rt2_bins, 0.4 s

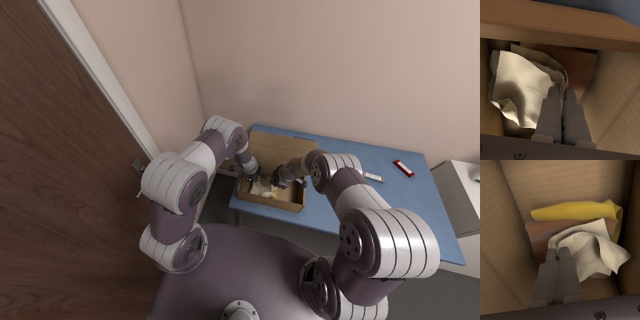R 453 -41 888, 17 27 -95, -98 0 -17, 3. L 455 41 889, 18 -27 -94, 98 0 19, 7. Base. Camera 12 17 1679, 55 14 -82, 24 -97 0

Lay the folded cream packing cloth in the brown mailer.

0 152 128 110 128 119 128 243 152 128 110 128 119 127 240 128 128 128
